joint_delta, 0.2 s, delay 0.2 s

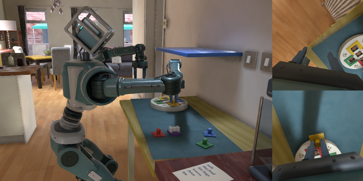R joints 94 33 -83 91 -87 99 -22, 494 -140 89, 0 -1 -100, -99 17 -1, 19. L joints 114 50 -96 101 -72 100 -103, 442 234 160, 0 0 -100, 42 -91 0, 70. Torso joints 314. Base. Camera -191 -1193 459, 38 89 -24, 92 -39 0

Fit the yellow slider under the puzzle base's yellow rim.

R503325492338488492499491 B500500500
